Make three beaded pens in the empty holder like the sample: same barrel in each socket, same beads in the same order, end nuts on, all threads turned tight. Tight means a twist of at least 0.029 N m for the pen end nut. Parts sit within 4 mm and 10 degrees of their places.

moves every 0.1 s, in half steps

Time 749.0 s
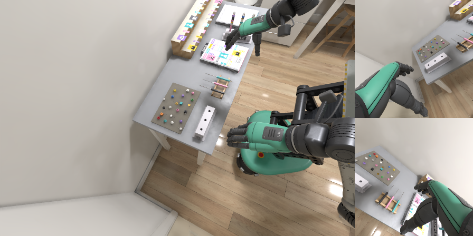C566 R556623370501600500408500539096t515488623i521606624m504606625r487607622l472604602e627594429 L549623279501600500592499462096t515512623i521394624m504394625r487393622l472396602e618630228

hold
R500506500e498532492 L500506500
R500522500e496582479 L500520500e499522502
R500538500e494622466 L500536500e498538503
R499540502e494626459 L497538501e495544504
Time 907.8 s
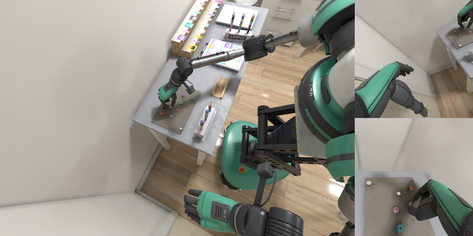C566 R478675340503600492408500461003t515534625i516559626m507545567r490541559l479540554e575637386 L515631237501600500598499479096t515512623i521394624m504394625r487393622l472396602e592639200

R547440488500506500500
R562432486500508500500
R569426485500508500500
R572424485498508499500
R573424483499508497500
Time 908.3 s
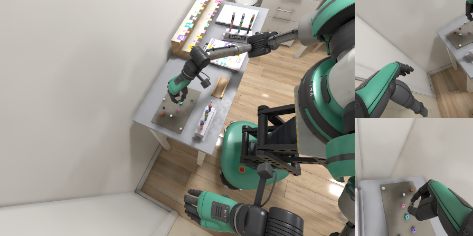C566 R493657336502600492406499467003t515534625i516559626m507545567r490541559l479540554e581638392 L516631237501600500598499479096t515512623i521394624m504394625r487393622l472396602e592639200

R573424483499508497500
R573424483501510498500
R577430483501508498500
R581442481501508498500
R584462480499506497500e509500508
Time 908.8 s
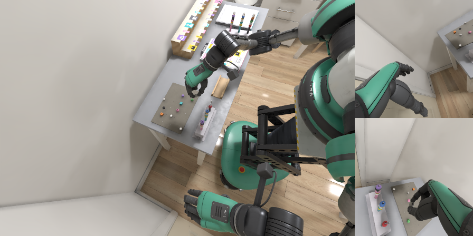C566 R512640332501600492403499475003t515534625i516559625m507545567r490541559l479540554e583638394 L516631237501600500598499479096t515512623i521394624m504394625r487393622l472396602e592639200

R581482481499506497500
R564498487
R543510491
R519518495
R507522497
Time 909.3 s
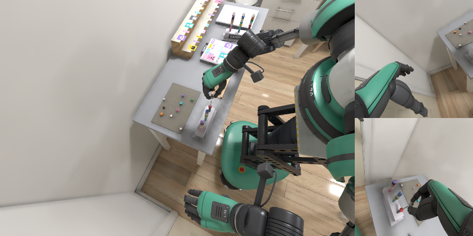C566 R526639328502600491403500477003t515534625i516559626m507545567r490541559l479540554e588640396 L516631237501600500598499479096t515512623i521394624m504394625r487393622l472396602e592639200

R500516500
R500506500
hold
hold
R500502500
R498506499
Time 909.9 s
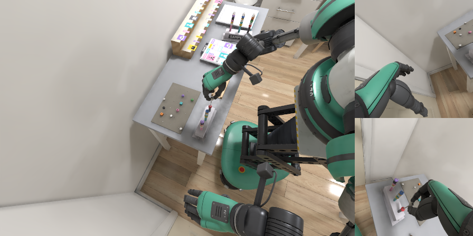C566 R525642328502600491403500477003t515534625i516559625m507545567r490541559l479540554e589641396 L516631237501600500598499479096t515512623i521394624m504394625r487393622l472396602e592639200

R498508499
R500508500
R502508501
R500508500
hold
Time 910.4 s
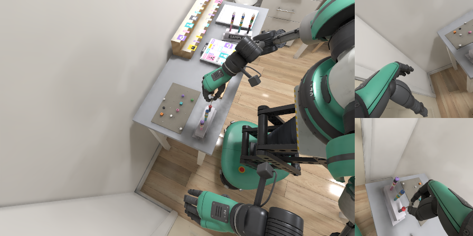C566 R525644328502600491403500477003t515534625i516559626m507545567r490541559l479540554e590641396 L516631237501600500598499479096t515512623i521394624m504394625r487393622l472396602e592639200

R500502500
hold
hold
R500512500
R500524500
R502536501
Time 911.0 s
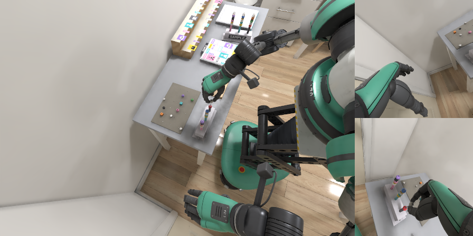C566 R525647328502600491403500477003t515534625i516559625m507545567r490541559l479540554e592642397 L516631237501600500598499479096t515512623i521394624m504394625r487393622l472396602e592639200

R502540501
R500540500
R500532500t501505499i501495499r500501500
R500520500t500502500i500498500
R500510500t500499500i500501500r500499500
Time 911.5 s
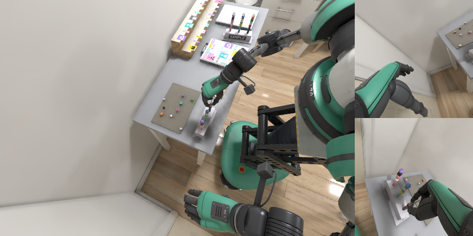C566 R526655328502600491403500477004t515533625i516560626m507545567r490541559l479540554e597644398 L516631237501600500598499479096t515512623i521394624m504394625r487393622l472396602e592639200

Rt500499500r500499500
Rt500498499i500502499
Rt500498500i500503500
Rt500495500i499505500m500500501r500500501l500500501
Rt500496500m500500502r500500502l500500503
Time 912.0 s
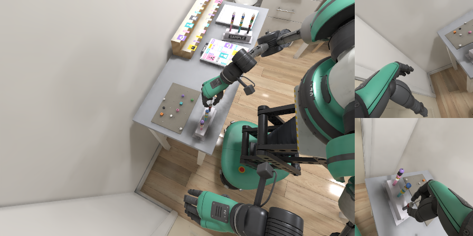C566 R526655328502600491403500477010t515529625i515564626m507544567r490540560l478540554e597644398 L516631237501600500598499479096t515512623i521394624m504394625r487393622l472396602e592639200

R500498500
R500486500m500500502r500500502l500500503
R502468501m499500502r500500502
R502444501r500500502l500500502
R499430502m500500502r500500502
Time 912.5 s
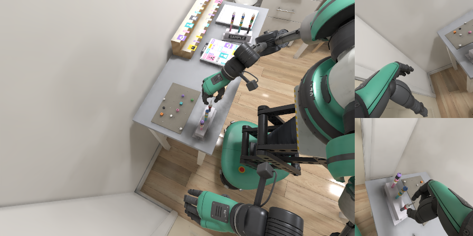C566 R526647328502600491403500477012t515528624i515566626m506544570r490540563l478540558e594643397 L516631237501600500598499479096t515512623i521394624m504394625r487393622l472396602e592639200

R485452517m500500502r500500502
R470490535500496500500m500500502r500500502
R458532552500494500500m500500502r500500502l500499501
R453554556500494500500m500500502l501499501
R452566558500494500500
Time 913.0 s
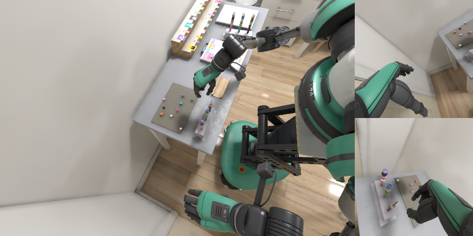C566 R517651339503600491404500473012t515528624i515566626m506544573r490540566l479539559e594640401 L516631237501600500598499479096t515512623i521394624m504394625r487393622l472396602e592639200

R452566558
R453566556499496502500m500499501
R457562553499494502500
R468558539
R480554525502498501500
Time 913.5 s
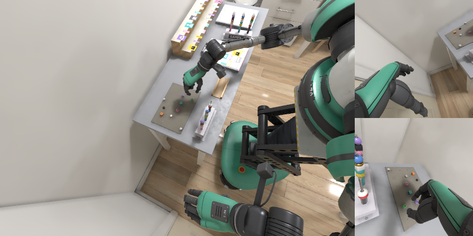C566 R507667351503600491405500469012t515528624i515566626m506543574r490540566l479539559e599640404 L516631237501600500598499479096t515512623i521394624m504394625r487393622l472396602e592639200

R492548509
R498540503
R500524500
hold
hold
hold
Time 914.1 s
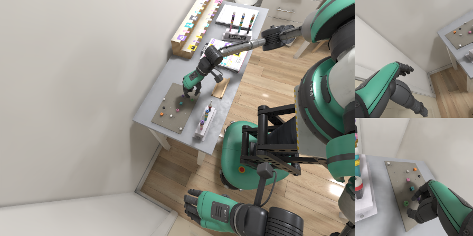C566 R506674352503600492405500469012t515528624i515566626m506543574r490540566l479539559e601641403 L516631237501600500598499479096t515512623i521394624m504394625r487393622l472396602e592639200

R501506491
R499514486
R499520486
R501520491
R500518496
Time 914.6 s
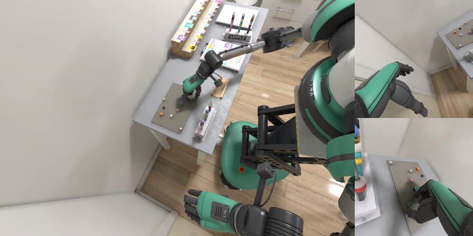C566 R506678350503600492405500469012t515528624i515566626m506543574r490540566l479539559e601643402 L515631237501600500598499479096t515512623i521394624m504394625r487393622l472396602e592639200

R501516498t500503500i500496500
R500512500t500505500i500494500
Ri501494500
R500502500t500505500i501493500
Rt500504500i501493500
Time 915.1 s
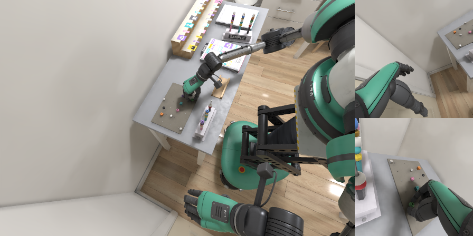C566 R506680349502600492405500469005t515532625i515561626m506543574r490540566l479539559e601643401 L516631237501600500598499479096t515512623i521394624m504394625r487393622l472396602e592639200

Rt500502500i500496499
R502504501t501505498i501493497m500500498r500500498l500500498
Rt501506498m500500497r500500497
Rt501509498i502491498l500500497
Ri501491498m500500497r500500497
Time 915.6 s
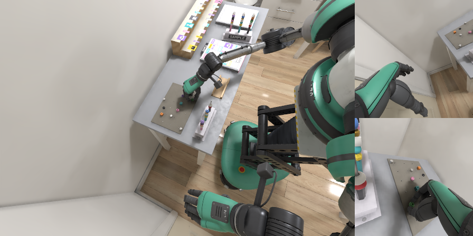C566 R506680349503600492405500469003t515533625i516559626m507543572r491540563l479539557e601643401 L516631237501600500598499479096t515512623i521394624m504394625r487393622l472396602e592639200

Rm500500497r500500497l500500498
hold
R502502501m500500497r499501498l500501498
R502500501
R502498501
R500496500m500501498r500501499l500501499
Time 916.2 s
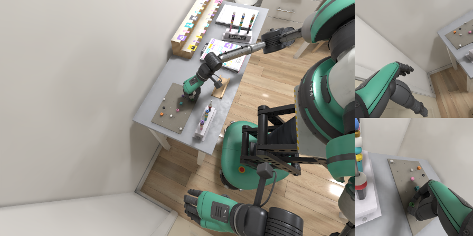C566 R506679349503600492405500469003t515534625i515560626m507543567r490541560l478540554e601643401 L515631237501600500598499479096t515512623i521394624m504394625r487393622l472396602e592639200

R500492500
R500486500t500506498i501492498
R502474501t501506498i501493498m500500501
R504464498r500500501l501499501
R512448488500502500500
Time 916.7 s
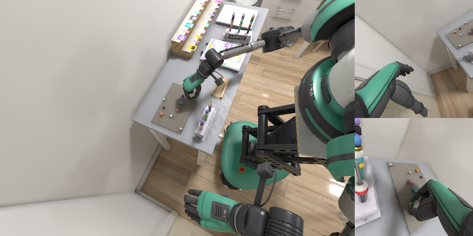C566 R507674349503600492405500469004t515533625i516559626m507544567r490541560l478541554e600642402 L516631237501600500598499479096t515512623i521394624m504394625r487393622l472396602e592639200

R520436477
R529424471500504500500
R532416466500504500500
R533412464500504500500
R533412464500504500500
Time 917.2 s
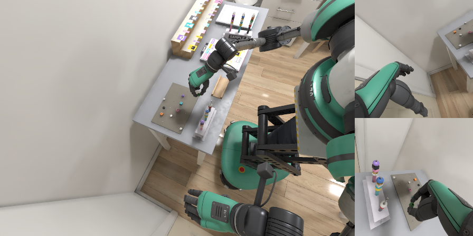C566 R514653341502600492404499473004t515533625i516559626m507544567r490541560l479540555e596641401 L516631237501600500598499479096t515512623i521394624m504394625r487393622l472396602e592639200

R535414465499506497500i501493498
R536418463499506497500t501508498i501492498
R540436456r500500499l500500499
R544460454500502500500m500500499
R537488461500502500500
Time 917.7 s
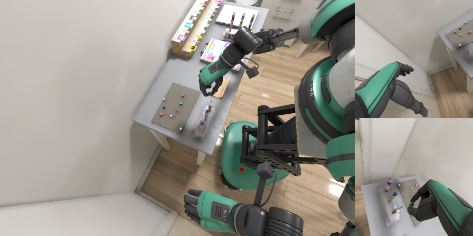C566 R523637331502600491403499477004t515533625i516559626m507544567r490541559l479540554e587639397 L516631237501600500598499479096t515512623i521394624m504394625r487393622l472396602e592639200

R524506475
R512518488
R502520497t501506499i501494498
R500514500m500500501l500500501
Rr500500501
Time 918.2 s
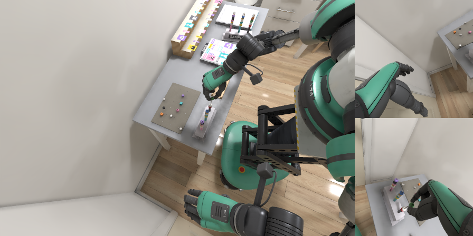C566 R526641328502600491403500477004t515532625i516559626m507544567r490541559l478540554e589641395 L516631237501600500598499479096t515512623i521394624m504394625r487393622l472396602e592639200

Rt501507498
R500500500
hold
R497502501
R496504500
